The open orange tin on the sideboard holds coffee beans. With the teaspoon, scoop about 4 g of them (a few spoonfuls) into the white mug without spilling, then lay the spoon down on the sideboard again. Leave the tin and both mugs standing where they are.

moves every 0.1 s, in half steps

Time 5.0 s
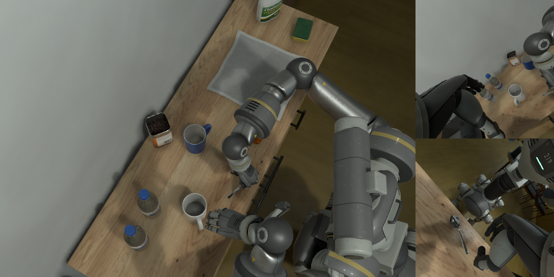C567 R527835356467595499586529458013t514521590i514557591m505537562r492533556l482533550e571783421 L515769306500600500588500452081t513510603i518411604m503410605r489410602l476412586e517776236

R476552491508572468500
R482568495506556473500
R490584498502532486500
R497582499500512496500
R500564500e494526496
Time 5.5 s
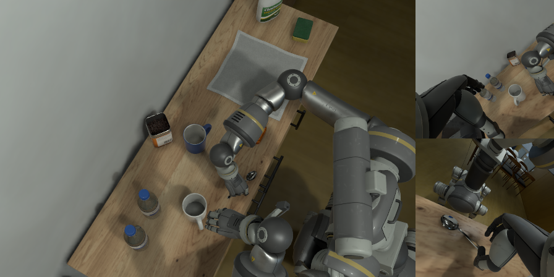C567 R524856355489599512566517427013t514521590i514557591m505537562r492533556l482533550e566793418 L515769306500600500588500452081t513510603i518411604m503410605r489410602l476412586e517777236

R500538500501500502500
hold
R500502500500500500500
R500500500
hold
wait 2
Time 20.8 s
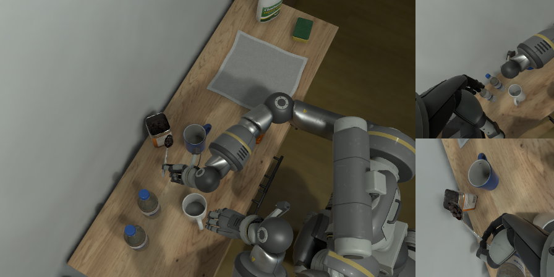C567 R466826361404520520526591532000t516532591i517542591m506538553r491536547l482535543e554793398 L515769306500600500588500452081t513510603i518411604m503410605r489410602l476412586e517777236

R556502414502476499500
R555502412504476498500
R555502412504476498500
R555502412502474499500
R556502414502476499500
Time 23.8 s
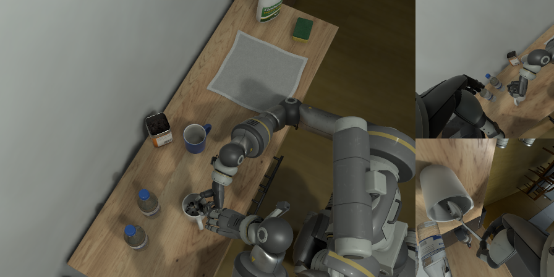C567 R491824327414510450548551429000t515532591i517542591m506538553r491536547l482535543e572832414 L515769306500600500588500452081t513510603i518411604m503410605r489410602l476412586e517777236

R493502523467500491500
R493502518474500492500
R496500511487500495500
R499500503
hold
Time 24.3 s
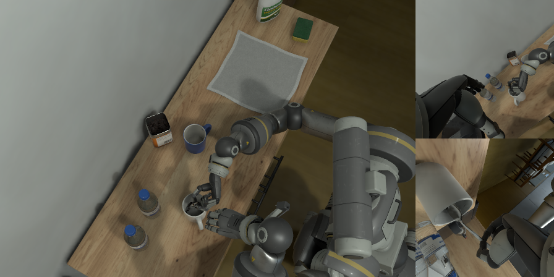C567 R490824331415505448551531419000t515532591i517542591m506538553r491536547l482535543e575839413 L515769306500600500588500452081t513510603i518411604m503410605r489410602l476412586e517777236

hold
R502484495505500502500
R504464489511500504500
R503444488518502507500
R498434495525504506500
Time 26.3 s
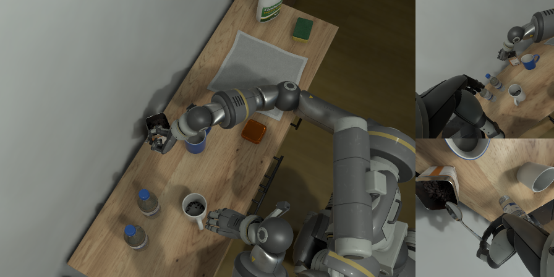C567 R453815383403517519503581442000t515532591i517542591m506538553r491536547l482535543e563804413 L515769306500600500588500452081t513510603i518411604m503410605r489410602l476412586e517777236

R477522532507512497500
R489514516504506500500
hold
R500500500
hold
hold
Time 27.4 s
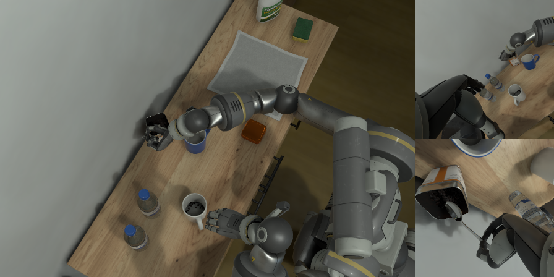C567 R450823389406513530491578438000t515532591i517542591m506538553r491536547l482535543e564810414 L515769306500600500588500452081t513510603i518411604m503410605r489410602l476412586e517777236

R503532503488504508500e513524510
R503530503492502506500
R502526505
R502528505
R501522508504500498500
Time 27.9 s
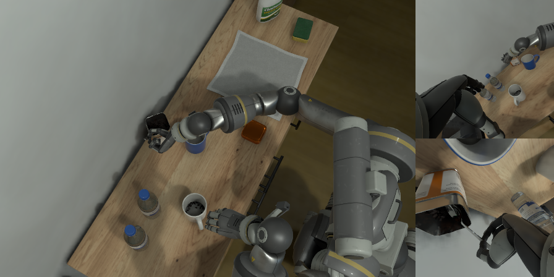C567 R451831390406511531487574434000t515532591i517542591m506538553r491536547l482535543e566815416 L515769306500600500588500452081t513510603i518411604m503410605r489410602l476412586e517777236

R502520510507500497500
R502514510511500495500
R501514508510500493500
R501512508511500495500
R503512507513500494500
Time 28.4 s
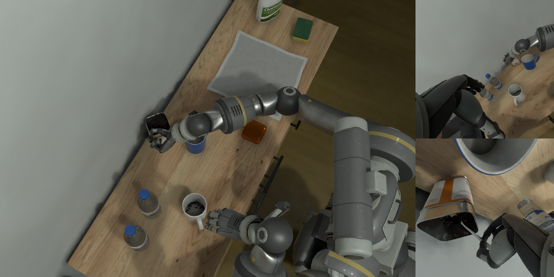C567 R451835393406512532491581442000t515532591i517542591m506538553r491536547l482535543e566815415 L515769306500600500588500452081t513510603i518411604m503410605r489410602l476412586e517777236

R503510507513500494500
R501508508513500494500
R501508506515500493500
R499506503518500492500
R497502499520500491500
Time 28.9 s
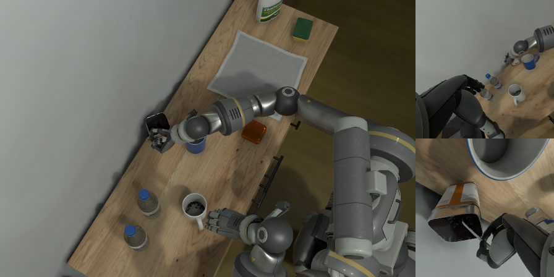C567 R451837394407514534496589454000t515532591i517542591m506538553r491536547l482535543e565814414 L515769306500600500588500452081t513510603i518411604m503410605r489410602l476412586e517777236

R497500497520500491500
R498500495522500490500
R496500491524502489500
R495500489527502488500
R495500489531500486500
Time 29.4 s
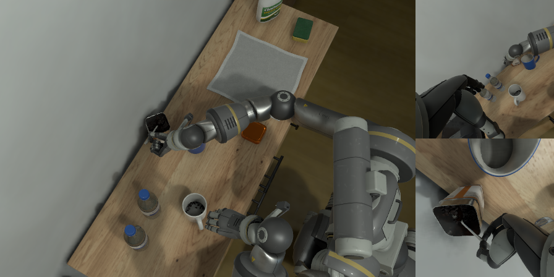C567 R450837393408515538505597475000t515532591i517542591m506538553r491536547l482535543e560809408 L515769306500600500588500452081t513510603i518411604m503410605r489410602l476412586e517777236

R496502491533500485500
R496504491533500485500
R495506489535500485500
R497506488535500485500
R496504486535500485500
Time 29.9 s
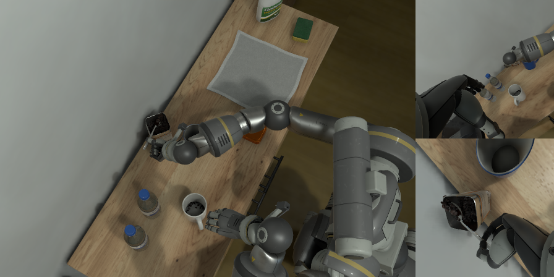C567 R449838390410515541518598504000t515532591i517542591m506538553r491536547l482535543e554805398 L515769306500600500588500452081t513510603i518411604m503410605r489410602l476412586e517777236

R495504489535500485500
R497508493533500485500
R498510496529502487500
R499506498518502492500
hold
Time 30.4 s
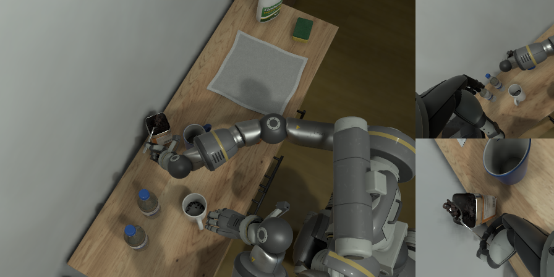C567 R449840389412514546529591530000t515532591i517542591m506538553r491536547l482535543e551805386 L515769306500600500588500452081t513510603i518411604m503410605r489410602l476412586e517777236

hold
hold
hold
hold
hold
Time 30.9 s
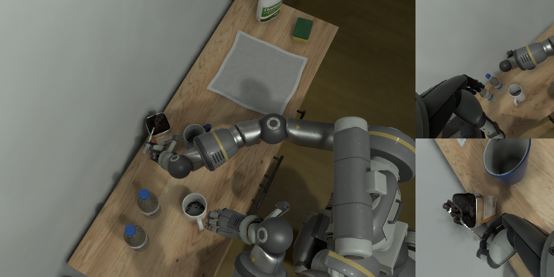C567 R449840389412514546529591529000t515532591i517542591m506538553r491536547l482535543e551805386 L515769306500600500588500452081t513510603i518411604m503410605r489410602l476412586e517777236

hold
hold
hold
hold
hold
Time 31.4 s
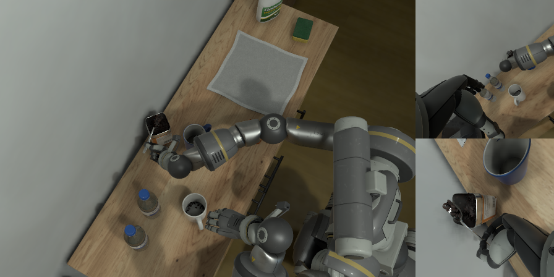C567 R449840389412514546529591529000t515532591i517542591m506538553r491536547l482535543e551805386 L515769306500600500588500452081t513510603i518411604m503410605r489410602l476412586e517777236

hold
R501494502504500498500
R503486501509498496500
R505476496511498495500
R510472489511496495500
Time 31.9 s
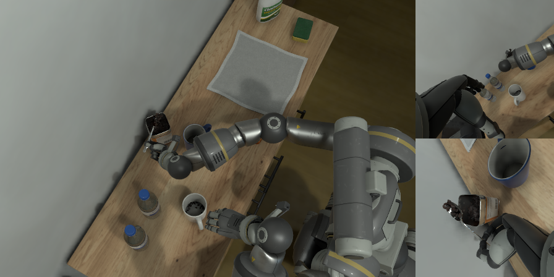C567 R449836388412513545531588535000t515532591i517542591m506538553r491536547l482535543e550803386 L515769306500600500588500452081t513510603i518411604m503410605r489410602l476412586e517777236

R521472473507490497500
R531472458502486499500
R537478446500482500500e511474539
R538488439500480500500
R540494438500480500500
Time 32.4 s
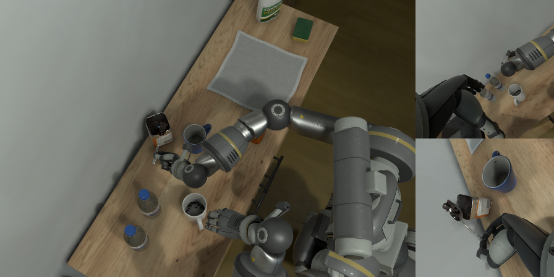C567 R457831376407513533527587541000t515532591i517542591m506538553r491536547l482535543e553797394 L515769306500600500588500452081t513510603i518411604m503410605r489410602l476412586e517777236

R541498440498480501500
R540498438498480501500
R542498437498480501500
R540498438499480498500
R540500438499482498500
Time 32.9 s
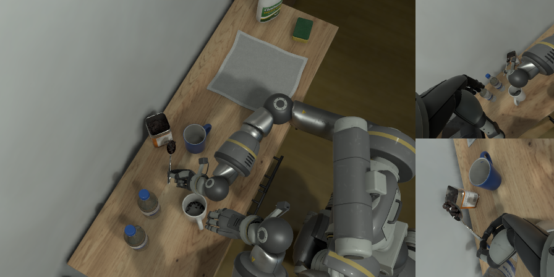C567 R469830358402513514518588544000t515532591i517542591m506538553r491536547l482535543e554796399 L515769306500600500588500452081t513510603i518411604m503410605r489410602l476412586e517777236

R540500436498482501500
R540498436498482501500
R540498438497482499500
R540498438497482499500
R540500438498482501500e495518489
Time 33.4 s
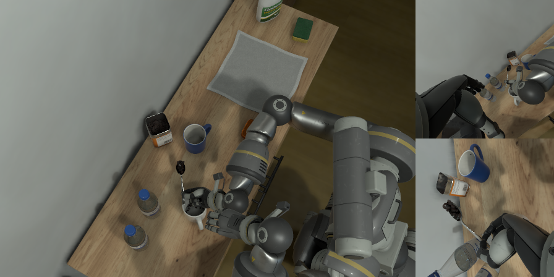C567 R479830342401513499511589545000t515532591i517542591m506538553r491536547l482535543e554796398 L515769306500600500588500452081t513510603i518411604m503410605r489410602l476412586e517777236

R540498438498484501500e493524485
R540498436497484499500e494516481
R540498436499482498500
R540504438498482501500
R537514442497482499500
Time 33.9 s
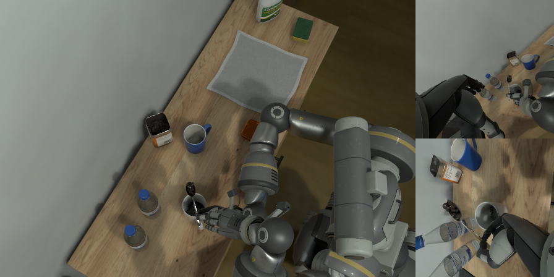C567 R491830323403513481503590544000t515532591i517542591m506538553r491536547l482535543e552800393 L515769306500600500588500452081t513510603i518411604m503410605r489410602l476412586e517776236

R530528454497484499500
R520536467497484499500
R513536481497488499500
R507528490499492498500e503528503
R503516497500496500500
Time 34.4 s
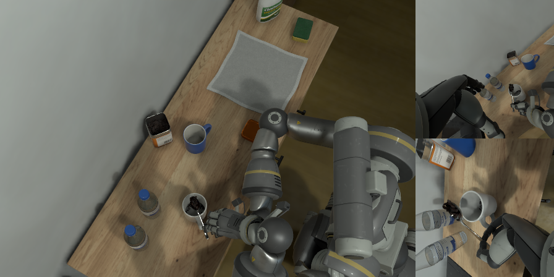C567 R496838316406514470500590543000t515532591i517542591m506538553r491536547l482535543e552806391 L515769306500600500588500452081t513510603i518411604m503410605r489410602l476412586e517777236

hold
hold
hold
R499496498492500497500
R500492496482500493500
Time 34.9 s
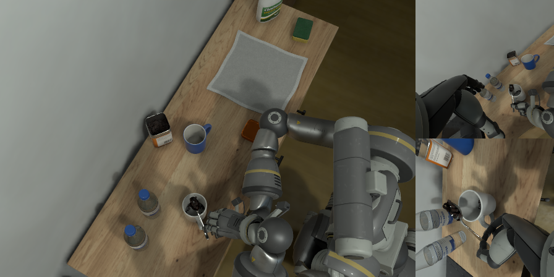C567 R496838315406514469501592539000t515532591i517542591m506538553r491536547l482535543e553807392 L515769306500600500588500452081t513510603i518411604m503410605r489410602l476412586e517776236

R502488495471500489500
R503486497467500486500
R501486497466500487500
R502486499466500487500
R501484502466500487500
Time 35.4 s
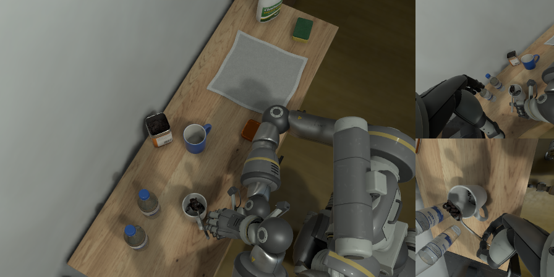C567 R496834314407515465513599509000t515532591i517542591m506538553r491536547l482535543e555813397 L515769306500600500588500452081t513510603i518411604m503410605r489410602l476412586e517777236

R497484503464500488500
R496486506464500488500
R497486508466500487500
R497486508466498487500
R496486511466500487500
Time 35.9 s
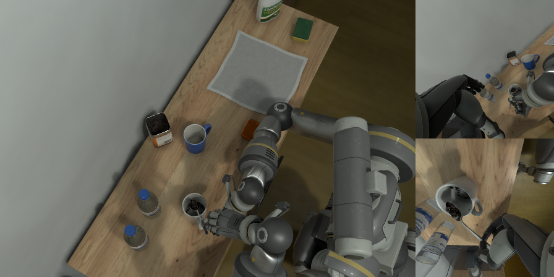C567 R496830316409514460525594477000t515532591i517542591m506538553r491536547l482535543e560820404 L515769306500600500588500452081t513510603i518411604m503410605r489410602l476412586e517777236

R495486513466500487500
R493486514466500487500e519520522
R494488516466500487500
R495488518465500485500
R493488518464500488500
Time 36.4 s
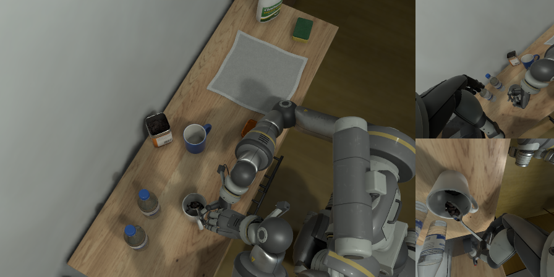C567 R494827320411513457535580451000t515532591i517542591m506538553r491536547l482535543e565827409 L515769306500600500588500452081t513510603i518411604m503410605r489410602l476412586e517777236

R493490518464500488500
R492492521466498487500
R490492522466498487500
R492494521466500487500
R493496523466500487500
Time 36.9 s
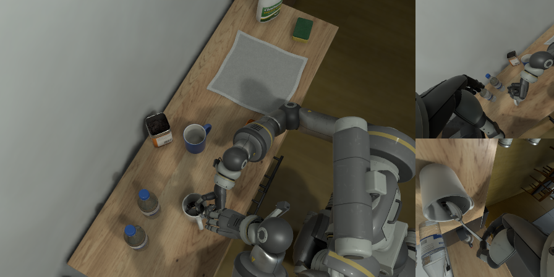C567 R492824326412508452545552427000t515532591i517542591m506538553r491536547l482535543e571835411 L515769306500600500588500452081t513510603i518411604m503410605r489410602l476412586e517777236

R491496524466500487500
R491498524466500487500
R492500521469500490500
R492500517476500491500
R495500509487500495500
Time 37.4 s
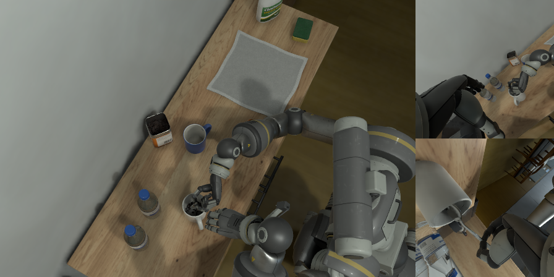C567 R490824331413505451549526417000t515532591i517542591m506538553r491536547l482535543e576843410 L515769306500600500588500452081t513510603i518411604m503410605r489410602l476412586e517777236

hold
hold
hold
R502484495505500502500
R504466489512500503500
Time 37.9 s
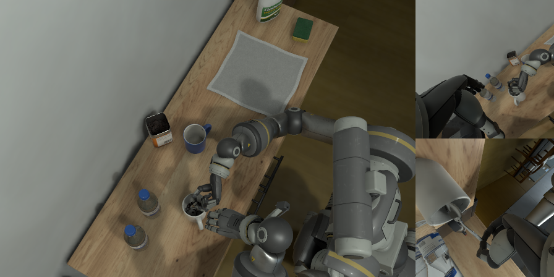C567 R490822331413505451548528417000t515532591i517542591m506538553r491536547l482535543e576843410 L515769306500600500588500452081t513510603i518411604m503410605r489410602l476412586e517777236

R510452487524498505500
R514452487531496506500
R516464497535494504500
R520484506535492500500
R522496514536490497500
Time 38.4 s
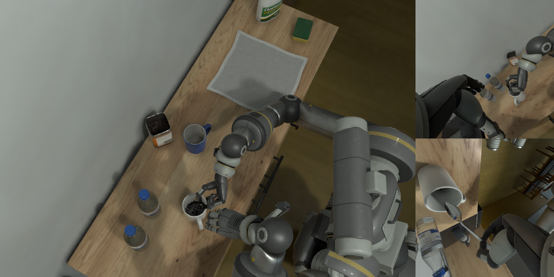C567 R494814330415517449551552432000t515532591i517542591m506538553r491536547l482535543e569827414 L515769306500600500588500452081t513510603i518411604m503410605r489410602l476412586e517777236

R523504516536488497500
R523510518536488497500
R524516520536488497500
R525522522536488497500
R525528522535488495500
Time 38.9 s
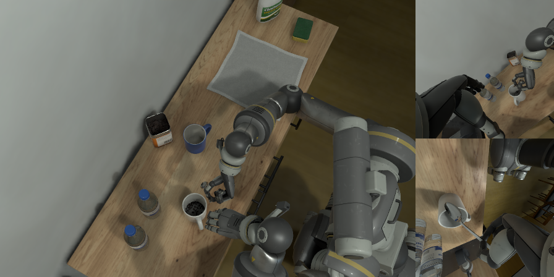C567 R500818334421534449558568456000t515532591i517542591m506538553r491536547l482535543e568816418 L515769306500600500588500452081t513510603i518411604m503410605r489410602l476412586e517777236

R526532524535488495500
R527536525535488495500
R527538527535488495500
R527540527535488495500
R526544530535488495500
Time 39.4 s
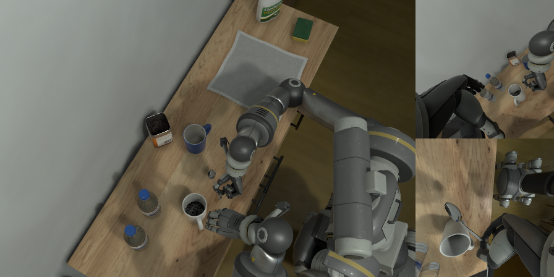C567 R508829342429555456565575490000t515532591i517542591m506538553r491536547l482535543e569810420 L515769306500600500588500452081t513510603i518411604m503410605r489410602l476412586e517777236

R527548532534488493500
R529552535534490493500
R529554535534488493500
R528562538534488493500
R528570538534490493500
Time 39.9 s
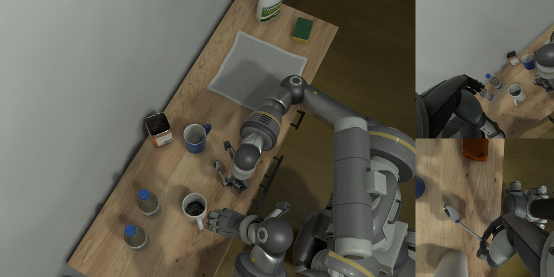C567 R516845353437571468568570520000t515532590i517542591m506538553r491536547l482535543e570809422 L515769306500600500588500452081t513510603i518411604m503410605r489410602l476412586e517777236

R523576531528490494500
R517578523520492496500e505516502
R512568517514496498500
R508552512508498499500
R504536505
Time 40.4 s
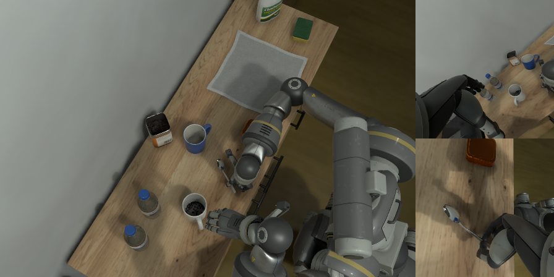C567 R520863358440577476569564534000t515532590i517542591m506538553r491536547l482535543e572813423 L515769306500600500588500452081t513510603i518411604m503410605r489410602l476412586e517777236

R501524502502500499500
R500510500
hold
hold
Rt501506497i501494496
Rt500500499i500499500
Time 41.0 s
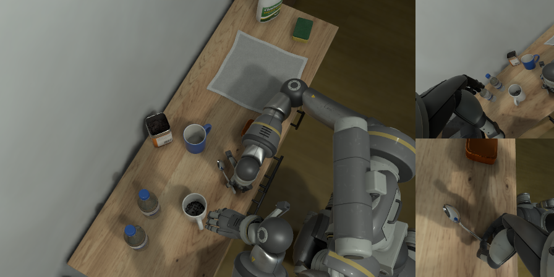C567 R520865358440577477569564534000t515532591i516542591m506538553r491536547l482535543e572815422 L515769306500600500588500452081t513510603i518411604m503410605r489410602l476412586e517777236

Rt500499500i500501500
hold
Rt500499500i500501500
Ri500501500
R500502500t500495500i500505500
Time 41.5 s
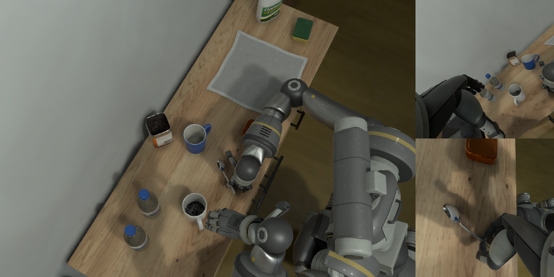C567 R520865358440577477569564534000t515529591i516544592m506538553r491536547l482535543e572815422 L515769306500600500588500452081t513510603i518411604m503410605r489410602l476412586e517777236

Rt500491500i499512499m500499504r500500503l501498502
Rt499489500i498518500m500500505r500498505l500498504
Rt499490500i497522500m500500505r500497504l500499503
Rt498490500i496525500m500500505r500499504l500500502
Rt499490501i496528499m500499504r500499504l500500501
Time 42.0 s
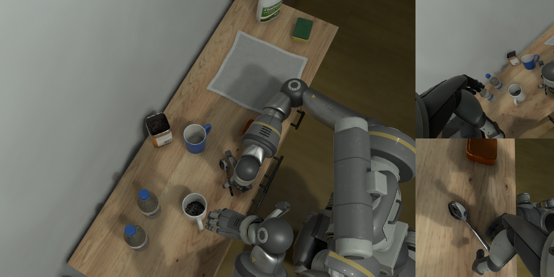C567 R520863358440577477569564534020t513514591i515557587m506537560r491534553l482533547e572814422 L515769306500600500588500452081t513510603i518411604m503410605r489410602l476412586e517777236

R503510501t498493500i496528499r500500503l500500501
Rt499497500i496526500m500500502l500500501
Rt500501499i496523501l501500501
Ri496521501l501500501
Ri496521502l500500501
Rl500500502
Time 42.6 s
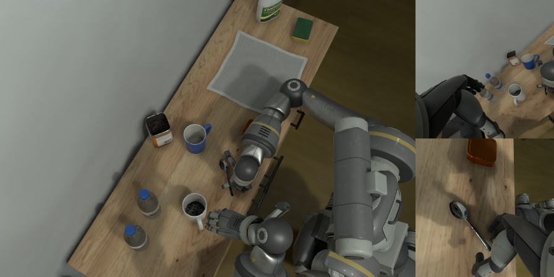C567 R519862358441577477569563535028t513511591i513568589m506537563r491534555l482533548e571814422 L515770306500600500588500452081t513510603i518411604m503410605r489410602l476412586e517777236

Ri496521501
Ri496520501
hold
Ri497519500
R505514502i497519500
R505504502
R505490502i497518500
R503474503i498514499
